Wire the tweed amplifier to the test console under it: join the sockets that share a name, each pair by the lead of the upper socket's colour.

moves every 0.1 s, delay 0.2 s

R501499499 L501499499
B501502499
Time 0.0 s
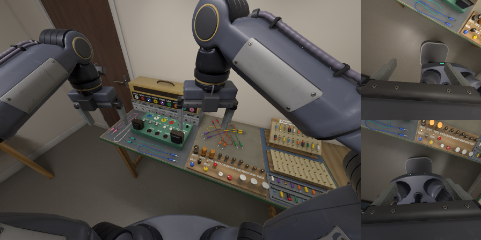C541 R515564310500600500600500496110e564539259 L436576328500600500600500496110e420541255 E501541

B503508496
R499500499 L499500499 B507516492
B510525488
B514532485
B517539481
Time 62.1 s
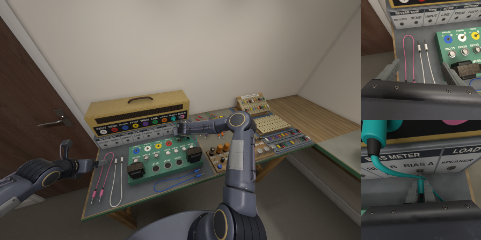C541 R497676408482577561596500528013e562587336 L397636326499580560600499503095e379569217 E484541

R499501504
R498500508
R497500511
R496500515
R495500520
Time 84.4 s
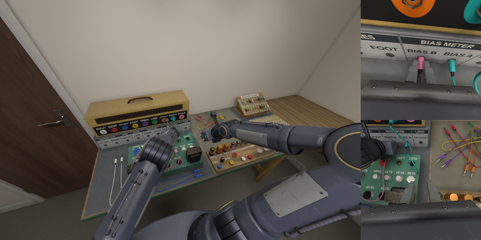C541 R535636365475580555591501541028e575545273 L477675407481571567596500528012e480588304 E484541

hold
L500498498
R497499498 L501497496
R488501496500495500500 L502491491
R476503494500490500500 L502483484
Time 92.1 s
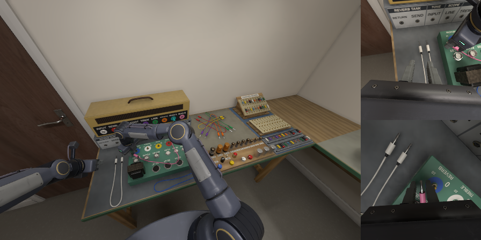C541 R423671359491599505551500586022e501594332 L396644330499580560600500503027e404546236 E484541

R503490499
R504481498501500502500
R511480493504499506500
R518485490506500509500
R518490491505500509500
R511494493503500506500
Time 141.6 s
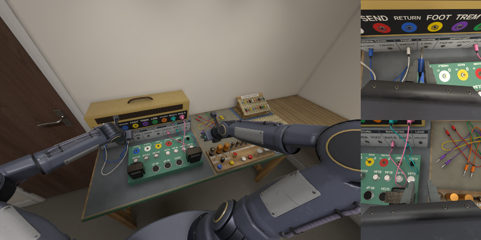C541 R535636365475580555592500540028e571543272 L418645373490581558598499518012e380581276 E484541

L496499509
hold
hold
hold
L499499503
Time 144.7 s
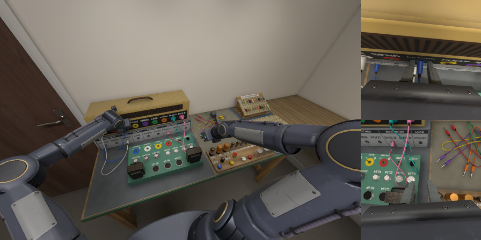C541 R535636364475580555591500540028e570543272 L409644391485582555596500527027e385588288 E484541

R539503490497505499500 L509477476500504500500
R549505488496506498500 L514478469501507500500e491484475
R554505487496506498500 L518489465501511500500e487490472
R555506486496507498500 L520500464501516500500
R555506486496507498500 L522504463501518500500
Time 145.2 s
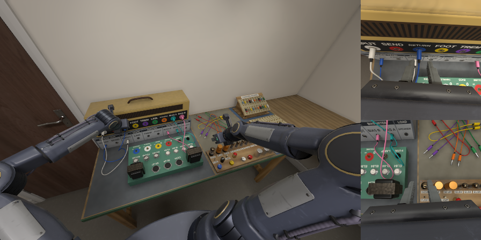C541 R553638360481583553594500533028e566541268 L414635380489581557598500520027e383581280 E484541

R554506486496507499500 L522504463501518500500
R555506486495507499500 L522505463500518500500e488501473
R555506487495507499500 L521505463500517500500e488505476
R555506487496507498500 L520505465501517499500
R555507486496507498500 L519504468501515499500
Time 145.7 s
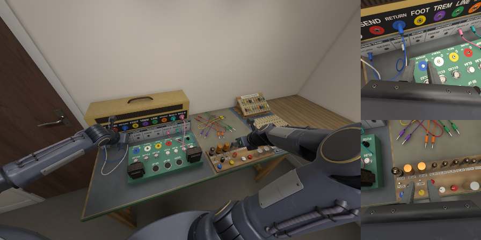C541 R583641353489587547598501520028e566541268 L425637360508580559599500487027e376578264 E484541

R554506486496507499500 L514503477500511500500
R555506486495508499500 L509502484500508500500
R550506488495507499500 L504501492
R546505488496506500500 L501500497
R536504490498505500500
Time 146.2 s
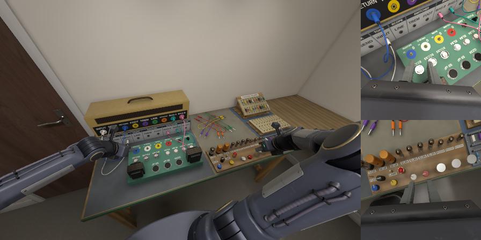C541 R612645345497591541600501507028e573544272 L432640347521580557594500466027e371579254 E484541

R522502494499503499500
R511500497499502499500
hold
hold
hold
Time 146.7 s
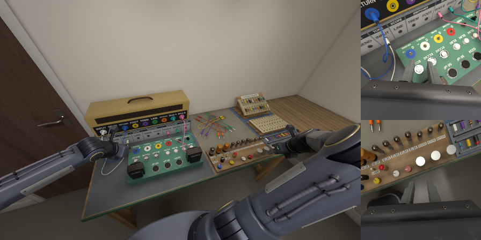C541 R626647342499593537600501500028e580548275 L432640347521580557594500466027e371580254 E484541

hold
hold
R498499499
hold
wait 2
R500497498e502498497 L500497499
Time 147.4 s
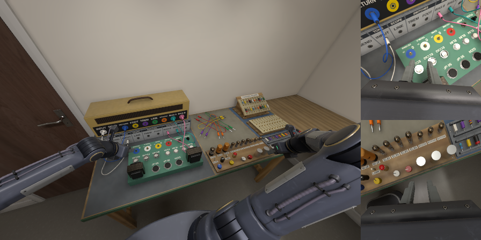C541 R626647342500593537600500500028e580548275 L432640347521580557594500466027e371580254 E484541

R500490498e502492497 L499491499e499494500
R500483499e501484499 L499483498e499486500
R500480500e501480501 L500480498e499481500
R500482499e501482501 L500483499e500482501
R500490499e501490500 L500490499e500490501
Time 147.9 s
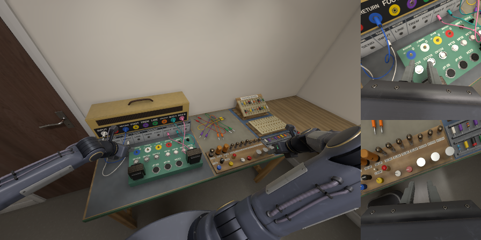C541 R626646342500593537600500500028e580549274 L432639347521580557594500466027e371581253 E484541

Le500497500
L500499499
hold
hold
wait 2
Re504501494
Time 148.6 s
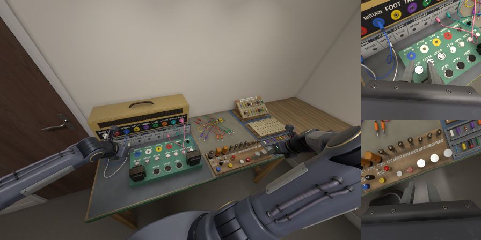C541 R626647342500593537600500500028e580548275 L432640347521580557594500466027e371580254 E484541

Re507503490
Re508503489
Re509503490
Re510504489
Re510505488
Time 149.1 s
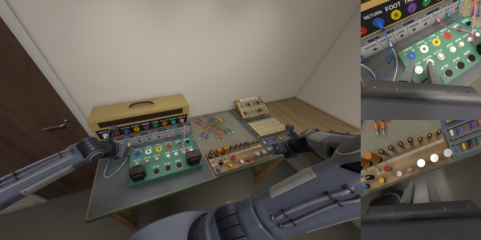C541 R626647342500593537600500500028e583549271 L432640347521580557594500466027e371580254 E484541

Re511506487
Re512508486
Re513509485
Re515511483
Re517513482
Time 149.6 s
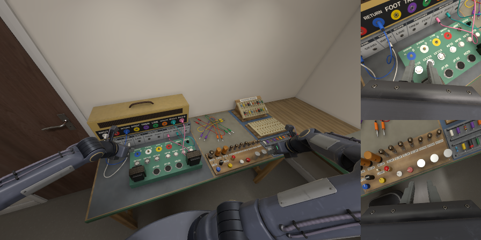C541 R626647342500593537600500500028e589552264 L432640347521580557594500466027e371580254 E484541

Re518515482
Re518518482
Re519521482
R499499499e520523482
Re521526483
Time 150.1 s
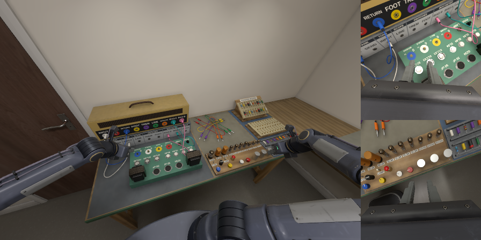C541 R626647342500593537600500500028e597560255 L432640347521580557594500466027e371580254 E484541

Re518525486
hold
R500499499
hold
hold
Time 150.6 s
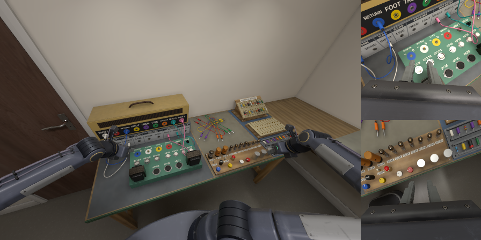C541 R626647342500593537600500500028e606571247 L432639347521580557594500466027e371580254 E484541

B500499501
B501496508
B502491520
B503486533
B504480545
B506476555
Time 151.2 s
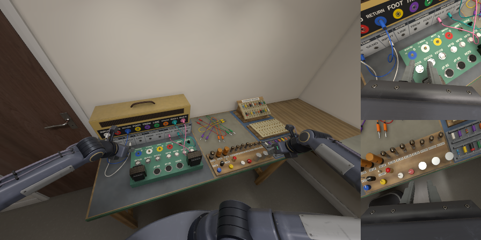C541 R626647342500593537600500500028e607571247 L432639347521580557594500466027e371580254 E484541

B507472563
B508470569
B508468573
B508468575
B508469571
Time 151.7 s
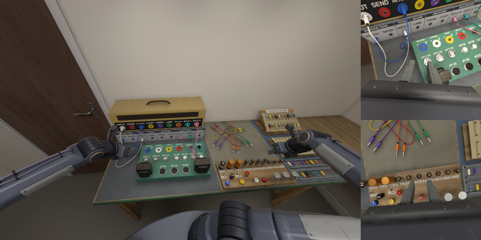C541 R626647342500593537600500500028e606571247 L432639347521580557594500466027e371580254 E484541

B508470568
B507472563
B505477554
B504481544
B503486533
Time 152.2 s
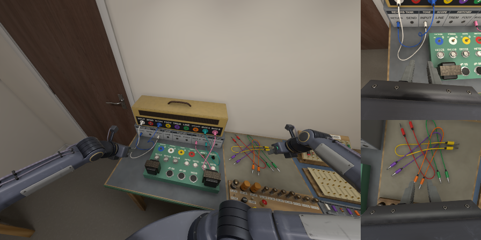C541 R626647342499593537600500500028e606571247 L432639347521580557594500466027e370580253 E484541

B502491520
hold
R499499498
hold
hold
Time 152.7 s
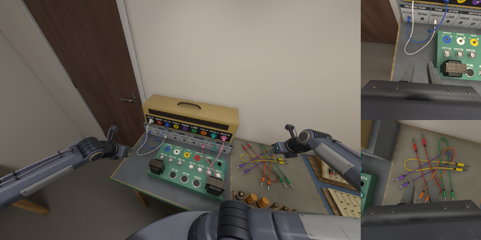C541 R626647342500593537600500500028e606571247 L432640347521580557594500466027e370580253 E484541

hold
E496500
E476500
E448500
E423500
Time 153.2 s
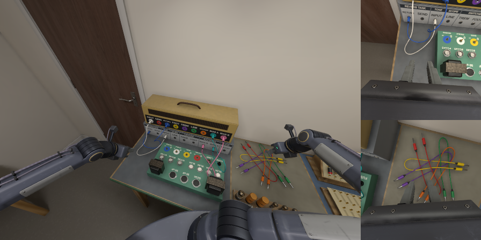C541 R625647343499593537600500501028e606571248 L431639346520580557594500467027e371580252 E483541

E417500
E432500
hold
hold
hold
